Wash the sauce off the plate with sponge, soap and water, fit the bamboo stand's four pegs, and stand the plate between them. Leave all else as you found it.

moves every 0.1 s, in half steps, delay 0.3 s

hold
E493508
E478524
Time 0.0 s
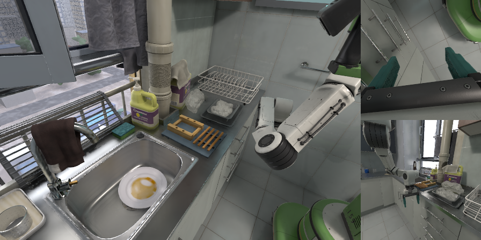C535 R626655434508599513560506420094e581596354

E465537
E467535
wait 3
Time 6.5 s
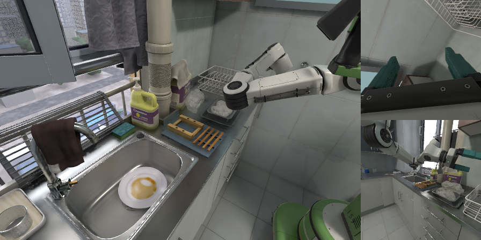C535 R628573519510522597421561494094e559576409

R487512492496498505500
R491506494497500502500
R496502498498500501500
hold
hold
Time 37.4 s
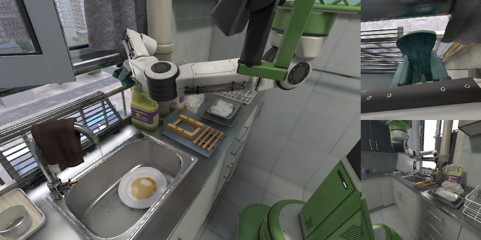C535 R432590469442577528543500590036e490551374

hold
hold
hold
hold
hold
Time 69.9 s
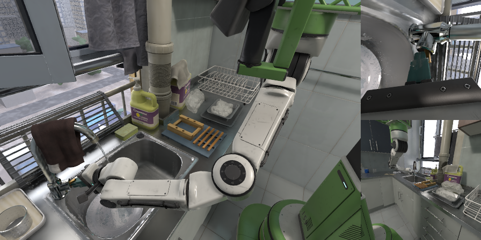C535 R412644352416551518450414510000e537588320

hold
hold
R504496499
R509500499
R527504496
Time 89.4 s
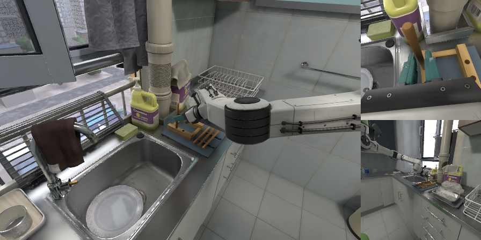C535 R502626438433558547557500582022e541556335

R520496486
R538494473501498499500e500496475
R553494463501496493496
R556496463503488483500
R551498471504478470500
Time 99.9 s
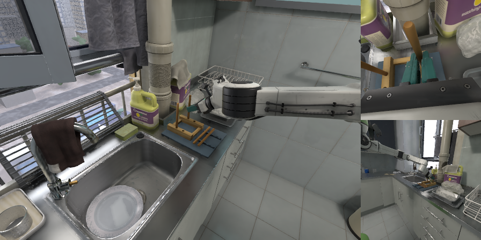C535 R518626461433557547558500582011e544555359

hold
R501498499
R511498491
R525496483
R539494471500498497500
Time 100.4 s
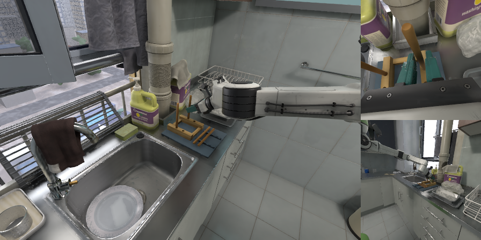C535 R518626461433557547558500582022e544556359

R548494463501496493496
R545496460503488483500
R535500459504478470500
R525502463507468459500
R518502464508462449500
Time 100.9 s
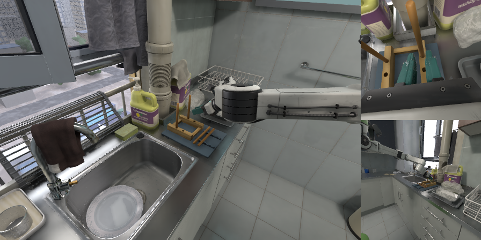C535 R527625454434560546556497583022e543555355

R515502465511460443500
R514500466509460442500
R515500467509462445500
R515500470509464448500
R515500470508464449500
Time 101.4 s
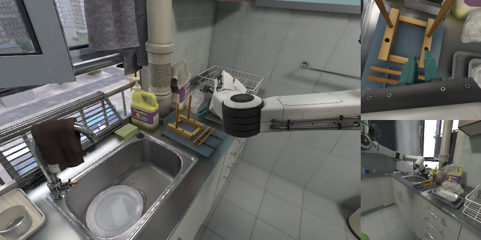C535 R533626444452581534521474594018e543560346

R517498472508464449500
R517496472509462448500e511532466
R518496470509460445500
R518496470508460443500
R520494472508460443500
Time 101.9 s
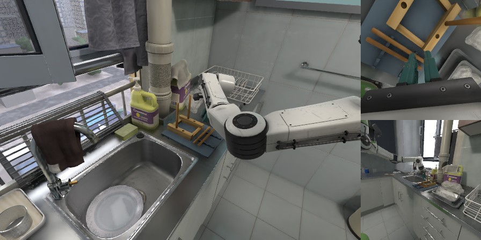C535 R537625436485594530474467591018e544568337

R517492474508462446500
R515494476509464450500
R510504482508468458500
R503516489507474465500
R497524497504484476500
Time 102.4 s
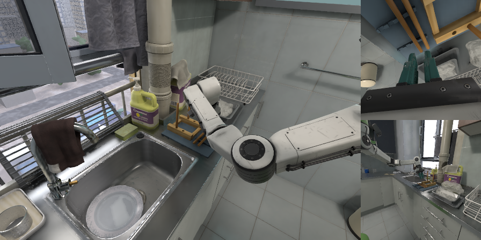C535 R542624429520590539431485571018e549579328

R494526500501492487500e507514501
R497518503
hold
hold
hold
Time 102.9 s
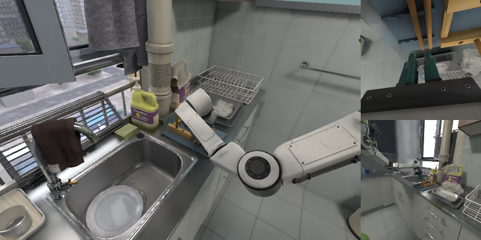C535 R542628427533582547418500557018e555589324

R500516500
R500536500
R500552500
R499560499
R500554500
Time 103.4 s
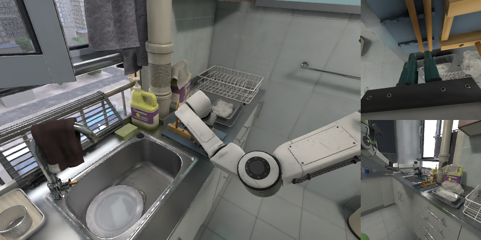C535 R542631427533582547418500558018e555589324

R500542500
R500528500
R500520500e503502500
R500510500
hold
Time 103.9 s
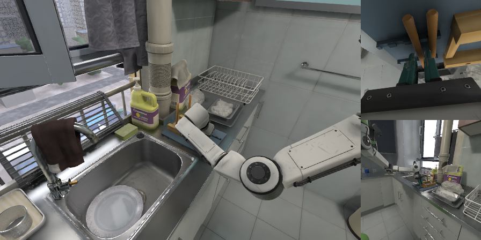C535 R541644427533582547418500558018e559595326

hold
R500500500500500500482
hold
hold
hold
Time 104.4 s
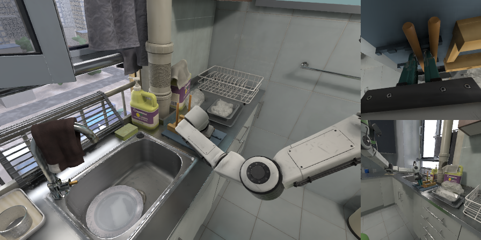C535 R541646427533582547418500558018e559596326

hold
hold
hold
hold
R501488499
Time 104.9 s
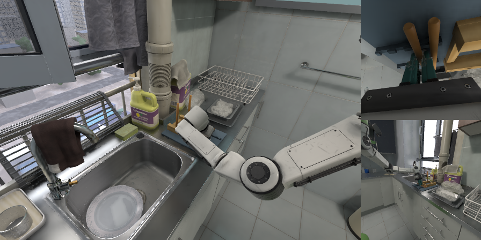C535 R541646427533582547418500558011e559596326

R501476499
R500462500500502503500
R499454501499506507500
R497454500496514518500
R496462501495522531500
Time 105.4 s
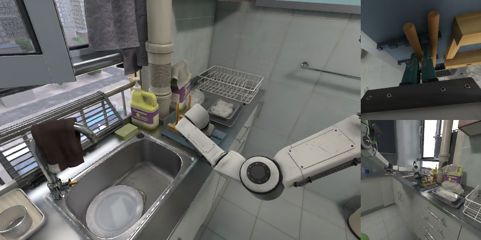C535 R541643427533582547418500558011e559595326

R493470501493532544500e467448502
R492472503491540555500e465440505
R490472504491544561500e466436509
R489472506489544559500
R487472504489540557500
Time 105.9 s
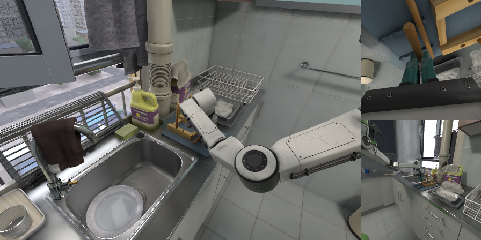C535 R540633427518591538434483573011e553586326

R489472506491538555500
R489472506492538554500
R489470506491540555500
R490468507489540557500
R490466510489542559500
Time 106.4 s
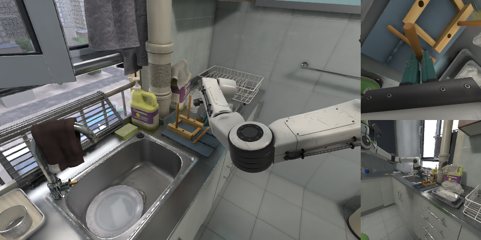C535 R537626429480593530480467592011e545570329

R490464510489542559500
R490464510491542558500
R490466513491540555500
R489472514492536548500
R483484517495526537500
